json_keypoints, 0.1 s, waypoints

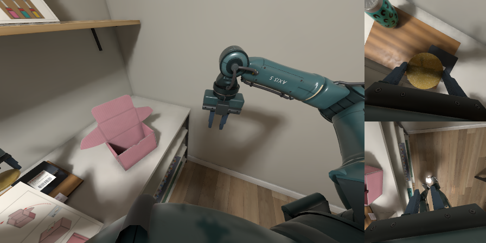R 385 -222 1130, 1 1 -100, -48 -88 -1, 27. L 449 530 1003, 8 23 -97, 92 -40 -3, 88. Base. Head -15 41. Camera 110 -22 1425, 72 -20 -66, -27 -96 0
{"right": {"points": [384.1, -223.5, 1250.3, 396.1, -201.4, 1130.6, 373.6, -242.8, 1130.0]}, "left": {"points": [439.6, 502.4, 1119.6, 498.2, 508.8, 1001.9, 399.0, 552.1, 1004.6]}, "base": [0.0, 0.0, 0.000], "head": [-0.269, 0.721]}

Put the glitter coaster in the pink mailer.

{"right": {"points": [384.2, -223.7, 1250.8, 396.3, -201.6, 1131.1, 373.8, -243.0, 1130.5]}, "left": {"points": [451.7, 456.8, 1136.1, 495.5, 454.8, 1016.6, 423.4, 500.2, 1019.8]}, "base": [0.5, 0.1, 0.000]}
